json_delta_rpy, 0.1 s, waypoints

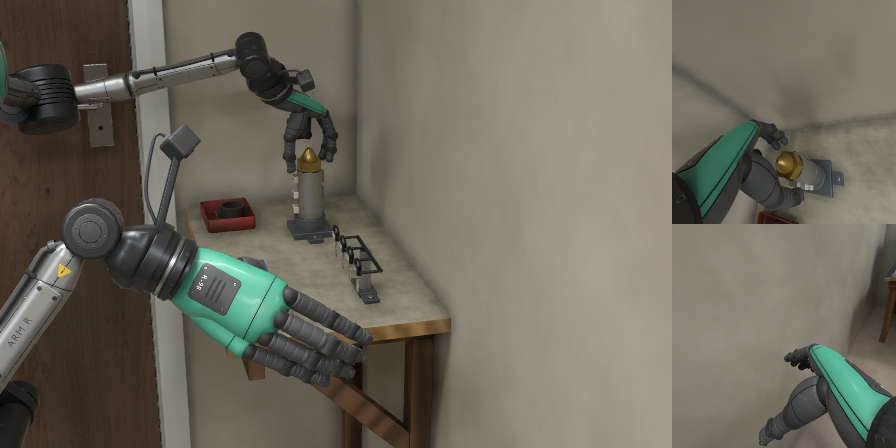R 493 -243 248, 65 50 -57, 58 -81 -5, 96, tips 15 -12 123, 21 106 124, 4 106 125, -13 107 122, -28 104 102. L 541 569 134, 1 1 -100, -76 -65 -1, 67, tips 16 -6 124, 24 -88 125, 6 -88 125, -10 -41 63, -21 -39 57. Base. Camera 432 -1109 692, 9 92 -37, 100 -9 0

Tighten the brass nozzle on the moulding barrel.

{"right": {"position": {"x": -0.1, "y": -0.2, "z": 0.0}}, "left": {"position": {"x": -0.1, "y": -0.1, "z": 0.2}, "grip": 0.69, "thumb": {"thumb_x": -1.2, "thumb_y": 0.3, "thumb_z": 0.0}, "index": {"index_x": 0.0, "index_y": -0.3, "index_z": 0.0}, "middle": {"middle_x": 0.1, "middle_y": -0.4, "middle_z": 0.0}, "ring": {"ring_x": -0.1, "ring_y": -0.1, "ring_z": 2.1}, "little": {"little_x": 0.4, "little_y": 0.0, "little_z": 1.8}}, "base": {"forward": 0.0, "left": -0.2, "turn_left": 0.0}}
